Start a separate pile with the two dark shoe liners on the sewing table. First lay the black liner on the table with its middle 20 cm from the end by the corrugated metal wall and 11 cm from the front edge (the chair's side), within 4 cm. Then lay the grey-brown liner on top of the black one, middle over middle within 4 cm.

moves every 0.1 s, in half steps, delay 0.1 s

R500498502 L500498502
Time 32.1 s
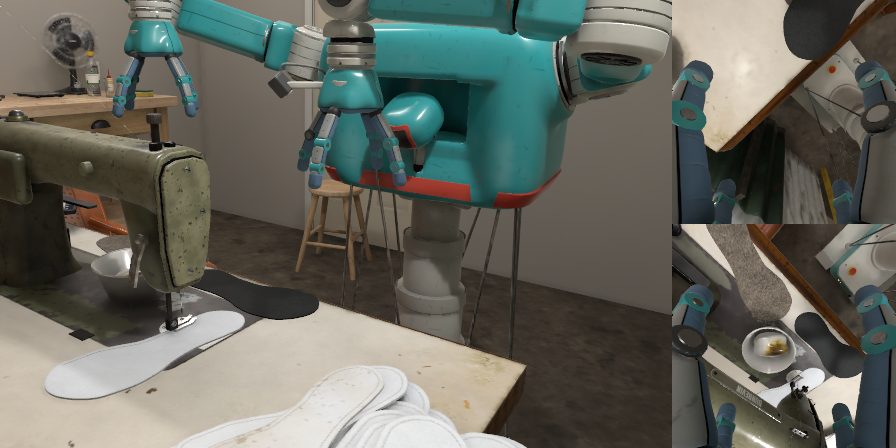C516 R431517473500600500583500444126t500427623i572500623m500572623r428500623e413474542 L504531427499600500417499556126t500573623i573500623m500427623r427500623e571485399

Ri502500499r498500499
Ri509500496r491500496
Ri512500494r488500494
R502496501i520500488r480500488
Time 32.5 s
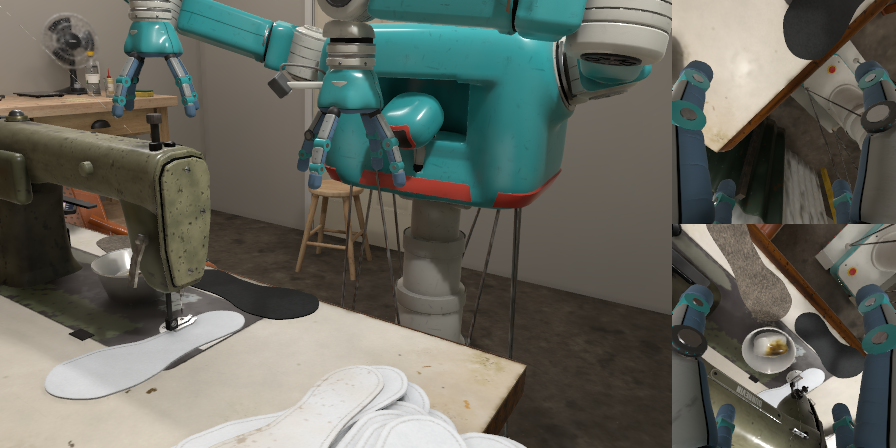C516 R431517473500600500583500444126t500427623i574500622m500572623r426500622e413474542 L504531427499600501417499556126t500573623i573500623m500427623r427500623e571485399

hold
Ri512500491r488500491
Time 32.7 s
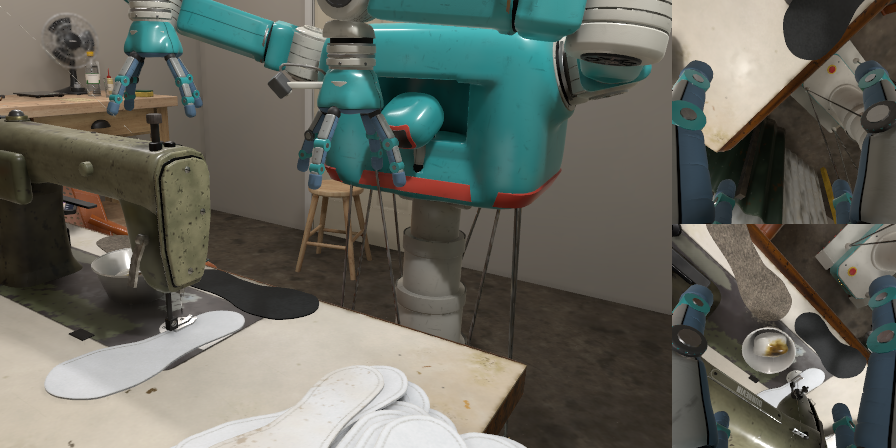C516 R431517473500600500583500444126t500427623i584500618m500572623r416500618e413474542 L504531427499600501417499556126t500573623i573500623m500427623r427500623e571485399

Ri506500495r494500495
hold
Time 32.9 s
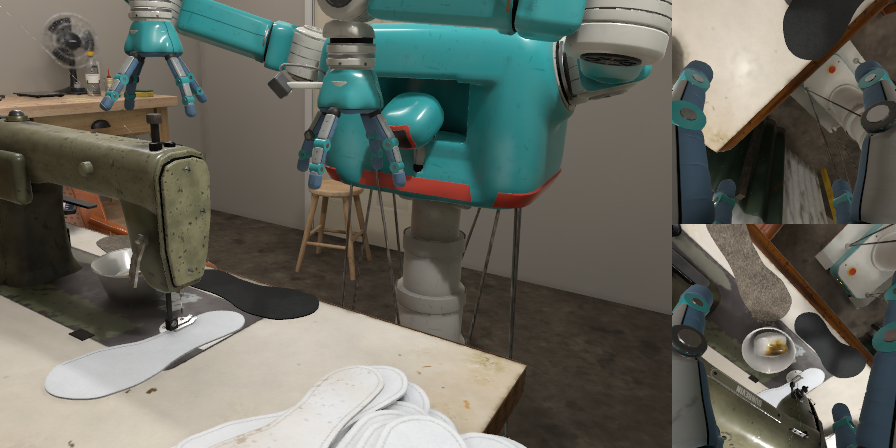C516 R431517473500600500583500444126t500427623i593500611m500572623r407500611e413474542 L504531427499600501417499556126t500573623i573500623m500427623r427500623e571485399

Rt500501500m500499500
R512504499t500509500m500491500 L506494490
R528516498t500512500m500488500 L510490473
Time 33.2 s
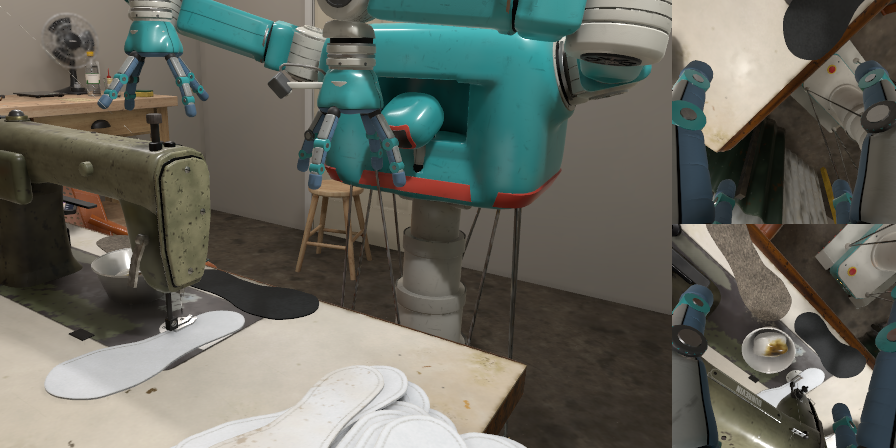C516 R431517473500600500583500444126t500428623i596500609m500572623r404500609e413474542 L504531427499600501417499556126t500573623i573500623m500427623r427500623e571485399

R552530492t500511500m500489500 L515484451
R573540487500498500500t500503501m500495501 L521482431
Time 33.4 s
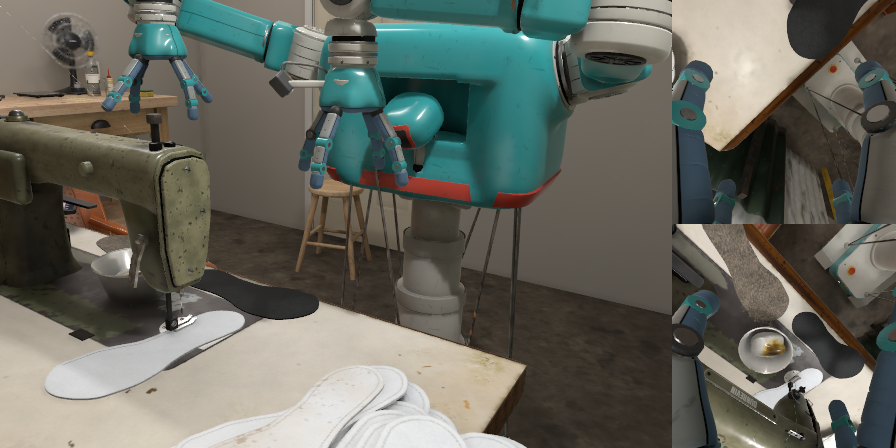C516 R434519472500600500583500444117t500435624i596500609m500565624r404500609e413475541 L505531424499600501417499556126t500573623i573500623m500427623r427500623e573485398

R587548486t500515502i498500502m500477502r502500502 L524480418
R593552486500498500500t500499499i500500499m500499499r500500499 L526478410
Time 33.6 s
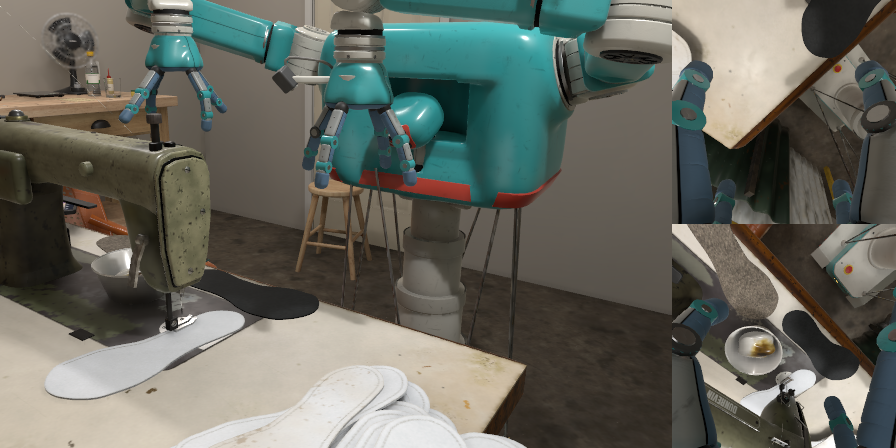C516 R441523471499600500583500444107t500439624i596500609m500560624r404500609e413476537 L507529417499600501417499556126t500573623i573500623m500427623r427500623e577485397

R593554485500498500500t500499498 L526474408
R593556485t500499499i501500499m500499499r499500499e516518428 L528474407
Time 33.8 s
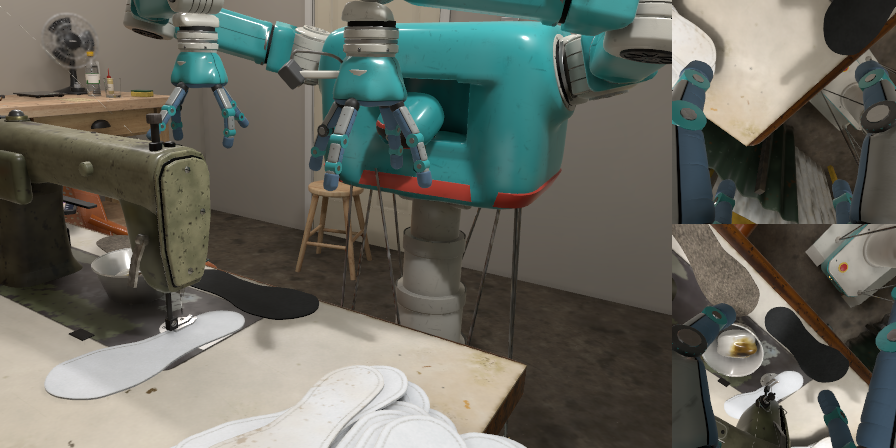C516 R451529469499600500583500445090t500446625i595500610m500550625r405500610e413478531 L510527407499600501417499556126t500573623i573500623m500427623r427500623e581484396

R588558480500498498500t500499500m500505499 L528476407
R582562473500496498500i502500498r498500498 L528476407
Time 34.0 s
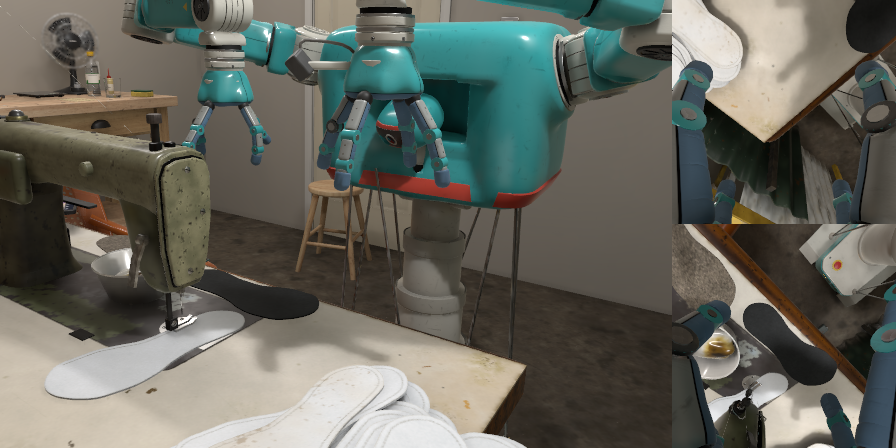C516 R461536467499600500584501445101t500441623i594500611m500556624r406500611e415480523 L512524397499600501417499556126t500573623i573500623m500427623r427500623e585483395

R570572465i503500497r497500497 L526476408
R560578457500498500500t500499499 L525474406
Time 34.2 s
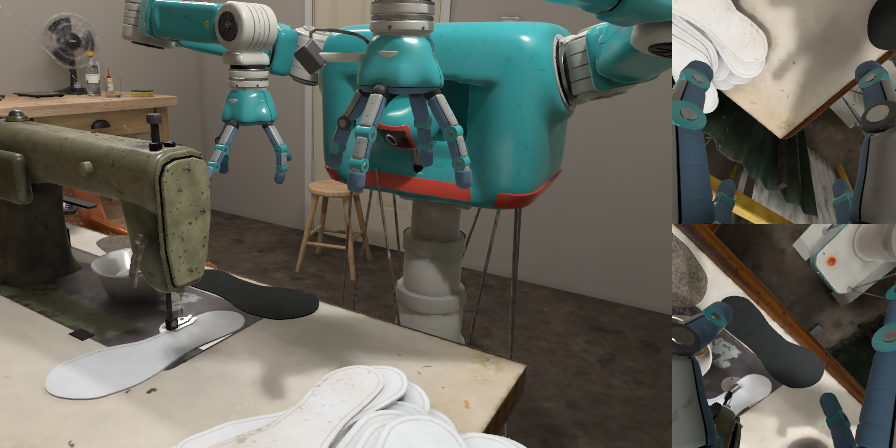C516 R470542464500600500584500446101t500442624i594500611m500556624r406500611e418484515 L515522387499600501417499556126t500573623i573500623m500427623r427500623e587483394

R546580450500498500500 L526476410
R534582443 L525476414498500500500
